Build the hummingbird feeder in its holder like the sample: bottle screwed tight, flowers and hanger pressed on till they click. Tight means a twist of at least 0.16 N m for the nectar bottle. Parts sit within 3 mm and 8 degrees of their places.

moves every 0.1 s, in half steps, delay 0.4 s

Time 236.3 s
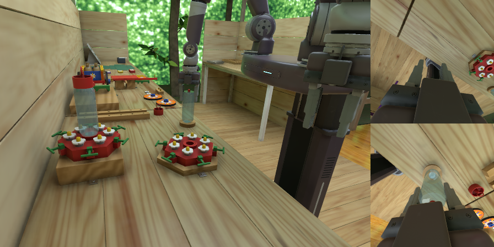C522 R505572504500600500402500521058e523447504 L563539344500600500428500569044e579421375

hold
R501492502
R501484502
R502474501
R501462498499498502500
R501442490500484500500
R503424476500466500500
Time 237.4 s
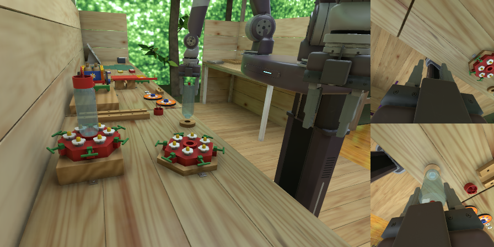C522 R505561502500600500401500513058e528440503 L563539344500600500428500569044e579421375

R501488406498424499500
R502496409498422499500
R502498411498422499500
R502498411498422499500
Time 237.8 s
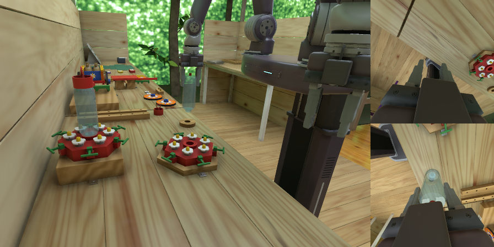C522 R505550487500600501405500468058e537432495 L564539344500600500428500569044e579421375

R502500411496424499500
R502500409496422499500
R503500407498422501500
R502500404498424501500
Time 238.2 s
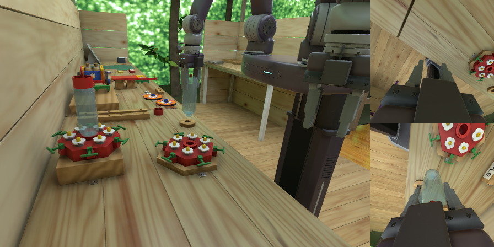C522 R505549468500600501437501423058e538432484 L563539344500600500428500569044e579421375

R503504399498424499500
R502506396498426499500
R502514404498438499500
R503520421498452499500
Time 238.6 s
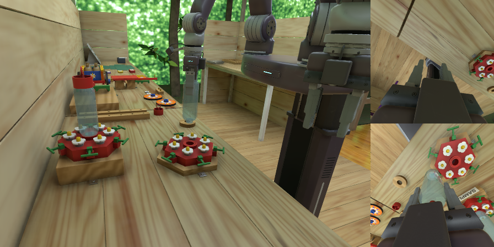C522 R506549449500600501487501401058e538435474 L563539344500600500428500569044e579421375

R502524451498472501500
R503524478498488501500
R502516494498496499500
hold
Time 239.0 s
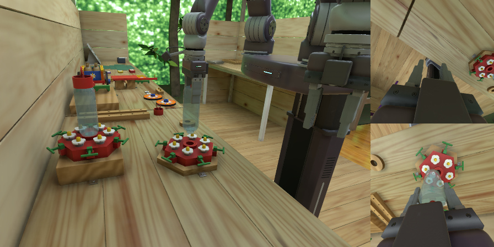C522 R506551428500600501533501406058e538441462 L564539343500600500428500569044e579421375

hold
hold
hold
hold
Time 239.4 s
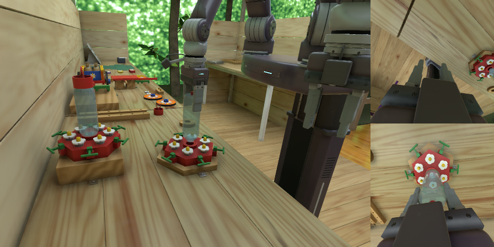C522 R506555423500600500542500409058e537445458 L564539344500600500428500569044e579421375

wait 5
R502500507
R502504509
R502506509
R501510504
R501514502
R501518502
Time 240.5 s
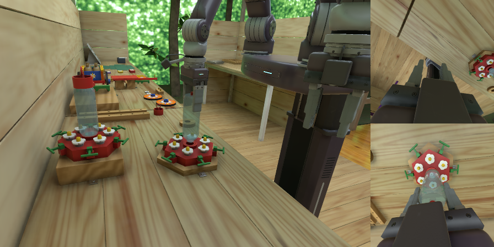C522 R506556424500600500542500409058e536446458 L564539344500600500428500569044e579421375

R501512502
hold
hold
hold
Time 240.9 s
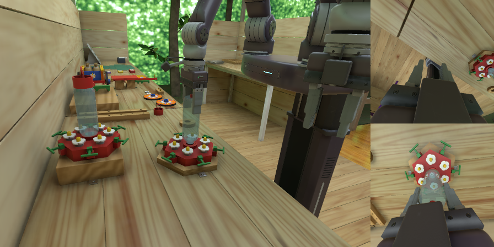C522 R506558424500600500542500409058e536447457 L564539344500600500428500569044e579421375

R503504503500516500500
R503504503500536500500
R503504505500566500500
R503504505500594500500
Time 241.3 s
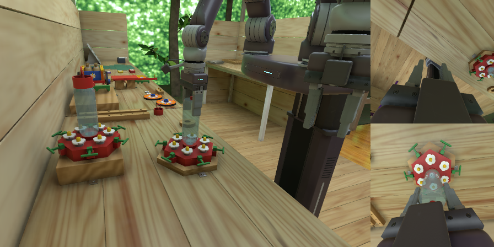C522 R506559424500600500542500409058e535448457 L564539344500600500428500569044e579421375

R503504505500608500500
R503504505500612500500
R503504505500610500500
R503502505500610500500
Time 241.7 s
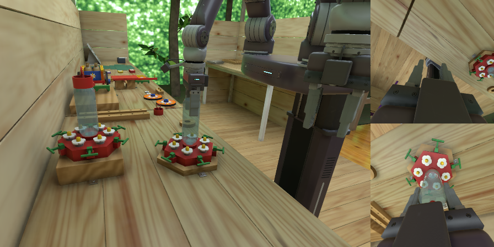C522 R506559424500600500509500400058e535448457 L564539344500600500428500569044e579421375

R503502505499612502500
R503502505499612502500
R503502505500612500500
R503502505500612500500
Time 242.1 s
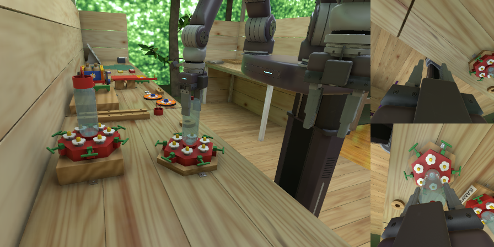C522 R506559424500600500436500423058e535448457 L564539343500600500428500569044e579421375

R503502505502612501500
R503502505502610501500
R503502505501612502500
R505502506502612501500
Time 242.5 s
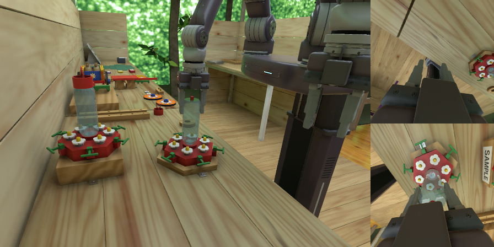C522 R506559424500600500400500493058e535448457 L564539344500600500428500569044e579421375

R505502506502612501500
R505502506502612501500
R505502506502610501500
R505500506502612501500
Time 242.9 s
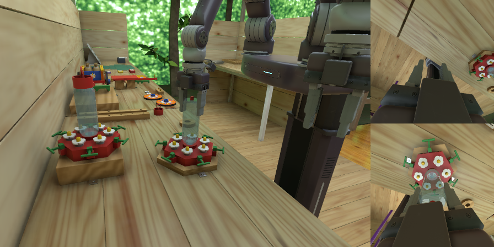C522 R506560424500600499425501566058e535448457 L563539344500600500428500569044e579421375

R505500506502612501500
R505500506502612501500
R505500506502612499500
R503500505501612498500
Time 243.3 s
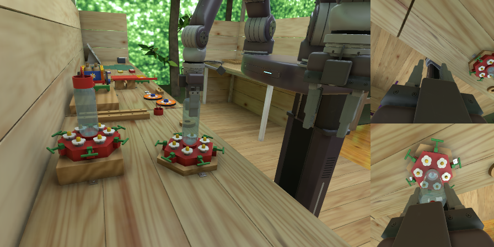C522 R506560424500600499493501600058e535448457 L563539344500600500428500569044e579421375

R505500506501612498500
R505500504502612499500
R503500503501612498500
R503500503500608500500
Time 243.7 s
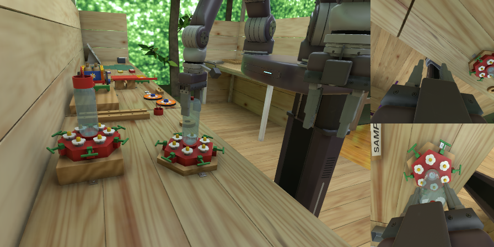C522 R506560424500600499567501574058e535448457 L563539344500600500428500569044e579421375

R503500503500592500500
R503498503501572498500
R503498505501542498500
R503498505500516500500
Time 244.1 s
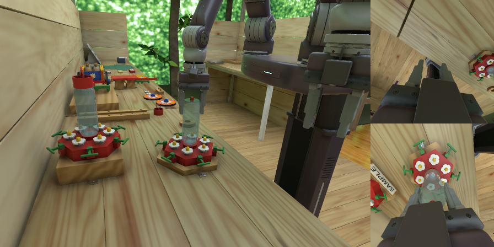C522 R506560424500600499600500504058e535448457 L564539344500600500428500569044e579421375

hold
hold
R501500502501500498512
hold
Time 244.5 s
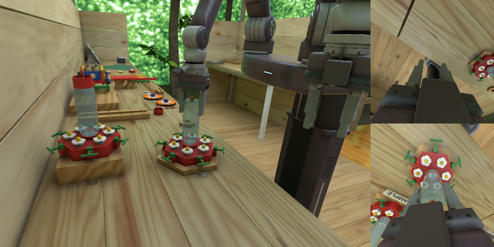C522 R506560424500600500592500461058e535448457 L563539343500600500428500569044e579421375

R501498502
hold
R501498502500492500500
R501498502500454500500
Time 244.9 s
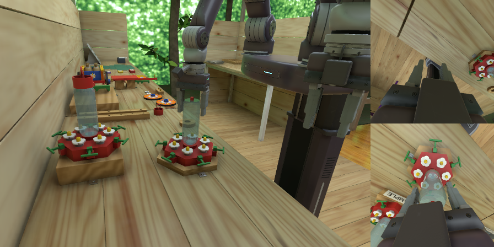C522 R506560424500600500592500460070e535448457 L564539344500600500428500569044e579421375

R501498502500416500500
R502498501500396500500
R502498501500390500500
R501498502500388500500
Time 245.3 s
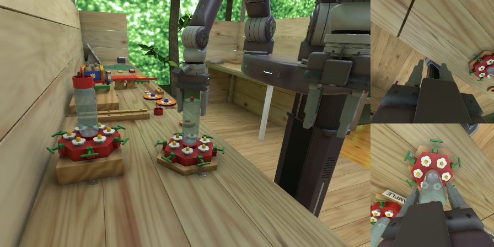C522 R506560424500600500594500466070e535448457 L564539344500600500428500569044e579421375

R501498502500390500500
R501498502500390500500
R501498502500392500500
R501498502500390500500
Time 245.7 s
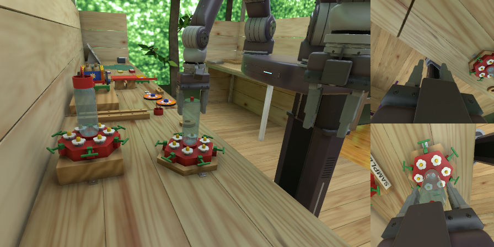C522 R506560424500600500592500538070e535448457 L564539344500600500428500569044e579421375

R501498502501390498500
R501500502501390498500
R501500502500390500500
R501498502498390499500
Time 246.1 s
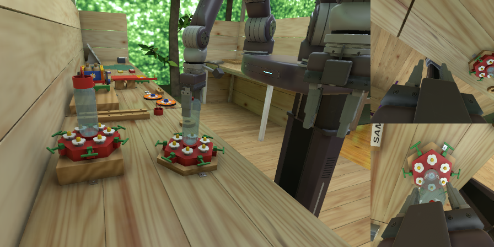C522 R506560424500600500538500592070e535448457 L564539344500600500428500569044e579421375

R501498502500390500500
R501498502500392500500
R501498502500392500500
R501498502500390500500
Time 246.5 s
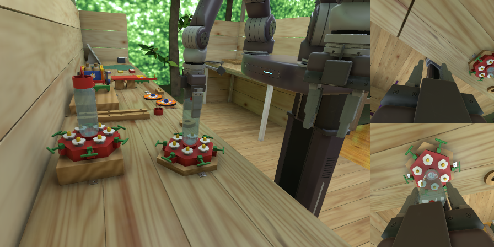C522 R506560424500600500460500592070e535448456 L563539344500600500428500569044e579421375

R501498502500390500500
R502498501500390500500e505506504 Le501500498
R501498502500392500500
R503498503500392500500
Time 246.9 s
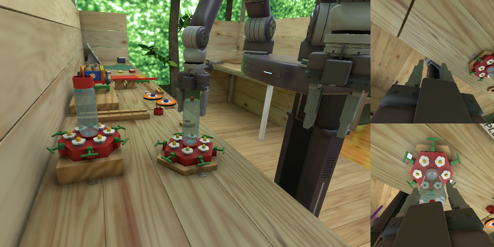C522 R506560424500600500407500537070e535448457 L564539344500600500428500569044e579421375

R501498502500394500500
R501498502500406500500
R501498502500428500500
R501498502500458500500
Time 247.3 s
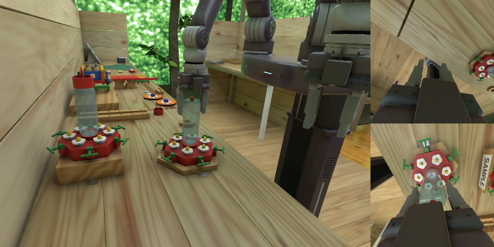C522 R506560424500600500408500460070e536449457 L564539344500600500428500569044e579421375

hold
hold
R501498502500502500497
hold
